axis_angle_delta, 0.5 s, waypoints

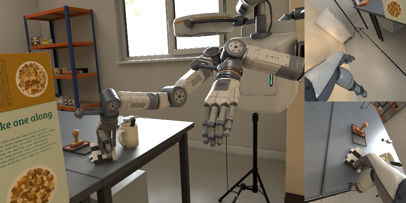R 483 -451 795, 3 11 -99, -53 -84 -10, 50, tips 15 14 125, 21 79 125, 4 79 125, -12 80 122, -27 82 110. L 531 -16 931, 0 0 -100, -100 0 0, 96, tips 15 12 123, 21 -106 124, 4 -106 125, -13 -107 122, -28 -104 102. Camera 1153 202 1136, -82 -54 -17, -54 84 -7

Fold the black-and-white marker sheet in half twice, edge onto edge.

right position: -1.0 -3.7 -2.4; rotation: -0.01 -0.20 -0.98 2.7; gripper: 5.1; thumb: 0.0 0.0 0.0; index: 0.0 0.1 0.1; middle: 0.1 0.1 0.1; ring: 0.0 0.0 0.0; little: 0.0 0.0 0.0
left position: 0.0 0.0 0.0
